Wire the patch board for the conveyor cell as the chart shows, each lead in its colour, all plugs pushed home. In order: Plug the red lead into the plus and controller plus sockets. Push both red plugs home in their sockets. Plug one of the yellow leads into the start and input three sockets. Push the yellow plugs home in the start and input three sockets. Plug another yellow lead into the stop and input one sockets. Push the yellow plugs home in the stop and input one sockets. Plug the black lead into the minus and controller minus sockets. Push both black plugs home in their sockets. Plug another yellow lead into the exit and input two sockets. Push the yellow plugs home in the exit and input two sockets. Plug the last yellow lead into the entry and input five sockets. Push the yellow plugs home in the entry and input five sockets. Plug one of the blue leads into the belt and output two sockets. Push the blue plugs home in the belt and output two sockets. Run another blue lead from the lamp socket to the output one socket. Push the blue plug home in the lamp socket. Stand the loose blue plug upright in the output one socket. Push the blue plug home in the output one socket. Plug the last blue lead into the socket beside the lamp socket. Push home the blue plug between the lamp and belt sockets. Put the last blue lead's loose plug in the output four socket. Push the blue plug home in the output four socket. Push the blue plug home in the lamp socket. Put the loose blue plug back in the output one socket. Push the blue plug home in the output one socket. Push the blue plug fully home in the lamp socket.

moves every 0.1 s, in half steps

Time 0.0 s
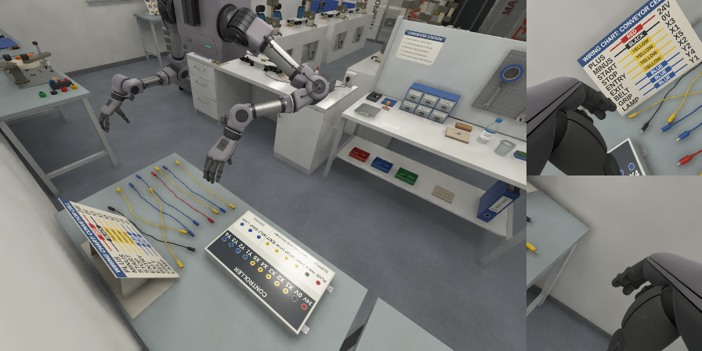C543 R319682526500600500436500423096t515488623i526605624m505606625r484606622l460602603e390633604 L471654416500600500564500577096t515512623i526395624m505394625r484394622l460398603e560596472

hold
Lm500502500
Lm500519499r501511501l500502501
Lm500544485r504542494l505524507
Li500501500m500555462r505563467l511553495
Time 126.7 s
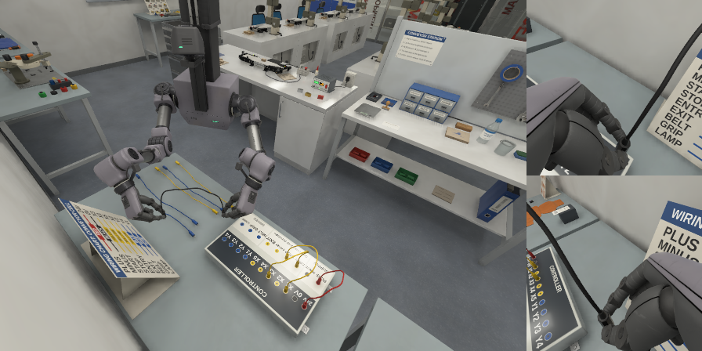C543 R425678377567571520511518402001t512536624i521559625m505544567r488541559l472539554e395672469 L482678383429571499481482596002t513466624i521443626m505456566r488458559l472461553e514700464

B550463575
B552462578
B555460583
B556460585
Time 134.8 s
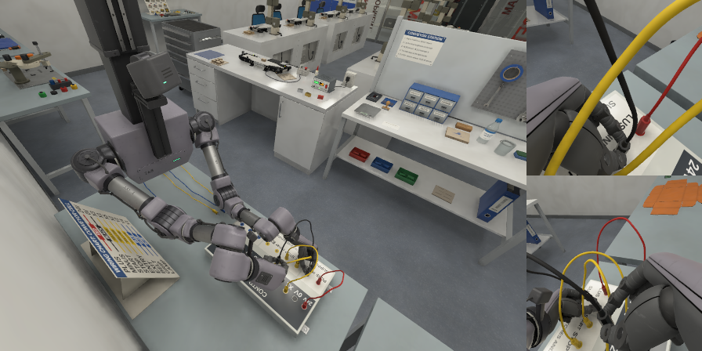C543 R526678337524571566585518450001t514536624i522559626m505544567r488541559l472539554e437672367 L560717351506572431407479471001t511466624i521445625m505455563r488457556l472460551e474706426

Lt504504500i501492500m500502508r500501507l501502508
Lt503505500i501492500m500500506r500501506
Lt502506501i501493501m500500506r500501505
Li500497501m500500504l500500502
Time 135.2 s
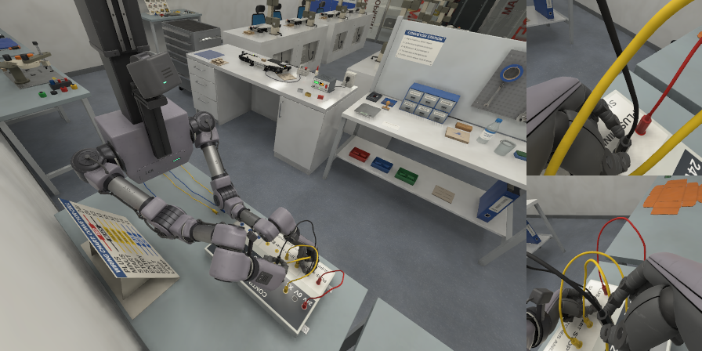C543 R526678337524571566585518450001t514536624i521559626m505544567r488541559l472539554e437672367 L560718351506572431407480471008t515470624i522437625m505456572r489460564l473462559e474706426

Lt501504500
Li500501500
hold
L499498498t500501500
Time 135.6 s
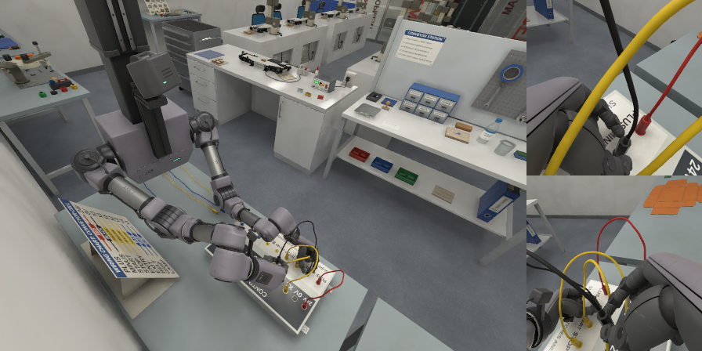C543 R526678337524571566585518450001t514536624i522559626m505544567r488541559l472539554e437672367 L560718351506572431407480471011t516473624i522436626m505457574r489460566l473462560e474706426

L499494498t500500501
L499490498t500499501
L499492498
Lt500499500
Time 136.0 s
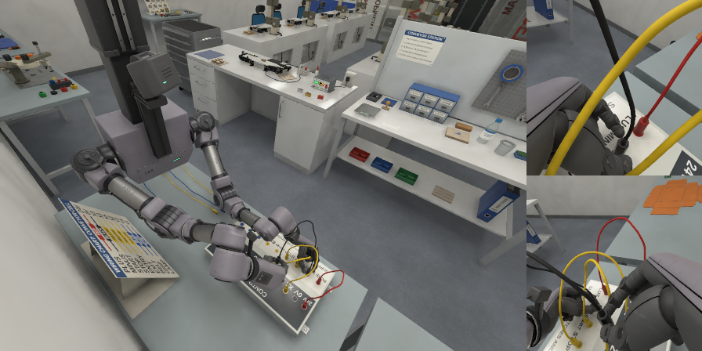C543 R526678337524571566585518450001t514536624i521559626m505544567r488541559l472539554e437672367 L560716351506572431407480471011t516472625i522436626m505457574r489460566l473462560e474705426

hold
Lt499499500
hold
Lt499499499
hold
L497500499t500500499
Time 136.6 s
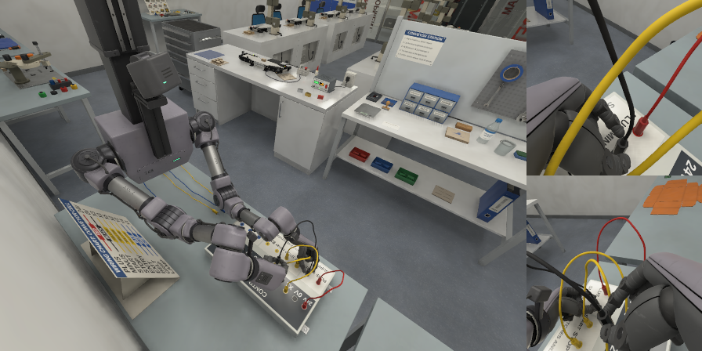C543 R526678337524571566585518450001t514536624i522559626m505544567r488541559l472539554e437672367 L560716351506572431407480471008t515470624i522436626m505457574r489460566l473462560e474705426

hold
hold
hold
L504488499
L507480500i500502500
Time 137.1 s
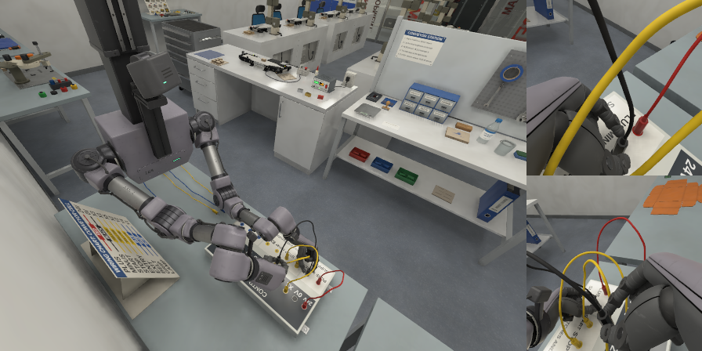C543 R526678337524571566585518450001t514536624i521559626m505544567r488541559l472539554e437672367 L560716351506572431407480471009t515470624i522436626m505457574r489460566l473462560e474705426

L507482500t500497501i499506500
hold
Lt500496501i499506500
Lt500495500i499506500
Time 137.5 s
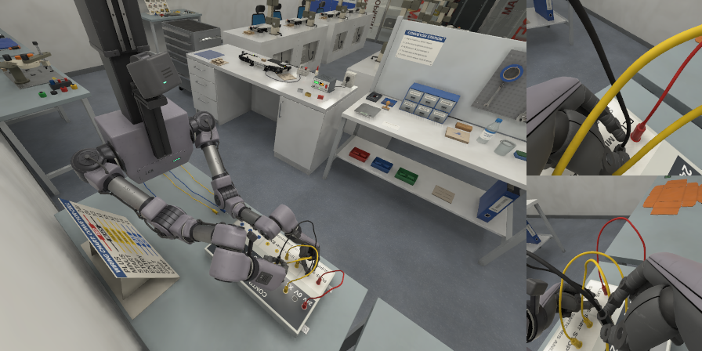C543 R526678337524571566585518450001t514536624i521559626m505544567r488541559l472539554e437672367 L561713351506572431407480471003t515467625i521442626m505457574r489460566l473462560e475704425

Lt500494500i499506500
Lt500499499i499507499
Li499508498
Lt501494498i500505498
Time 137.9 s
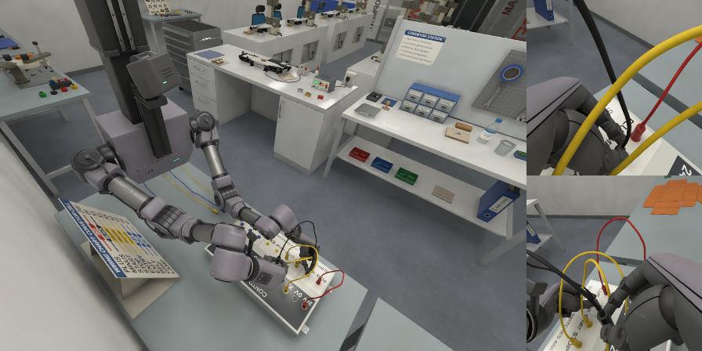C543 R526678337524571566585518450001t514536624i521559626m505544567r488541559l472539554e437672367 L561713351506572431407480471000t514466625i521447626m505457574r489460566l473462560e475704425

Lt501487497i499509496m500500498r500500498l500500498
Lt502485497i499510496m500500497r500500497
L497506499i499508497m500500497l500500497
L496512501t502486497m500500497r500500497
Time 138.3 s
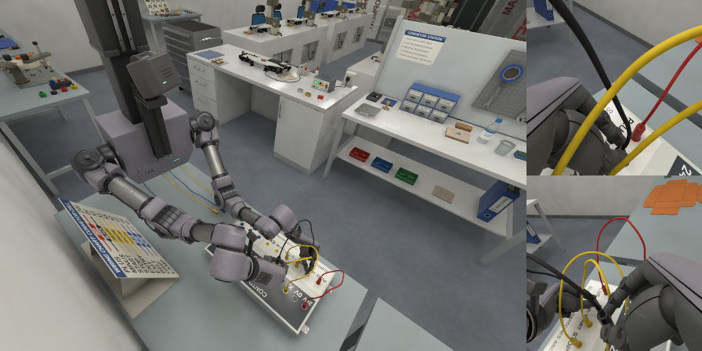C543 R526678337524571566585518450001t514536624i522559626m505544567r488541559l472539554e437672367 L561713351506572431407480471000t514466625i521451625m505456572r489460564l473462558e475704425

L494518502t502484496i499510496m500500497r500500497l500500498
L495522503t502482495i499511495m500500497l500500498
L495524503t502480494i499513494m500500497r500500497l500500498
L493526504t502478494i499514494m500500497l500500498
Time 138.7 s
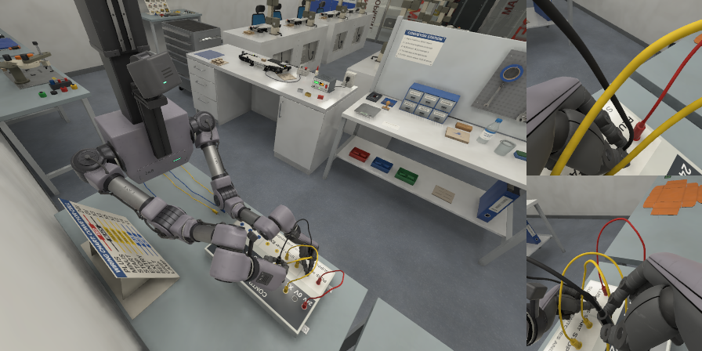C543 R526678337524571566585518450001t514536624i521559626m505544567r488541559l472539554e437672367 L560714351506571430406480471000t515467626i520452625m505456568r489460560l473462555e474705426

L492528503t502476492i499515493m500500497r500499497l500499498
L494528502m500500497l500499498
L497528502t502476492r500499498l500499498
L498528504m500499498r500499498l500499498
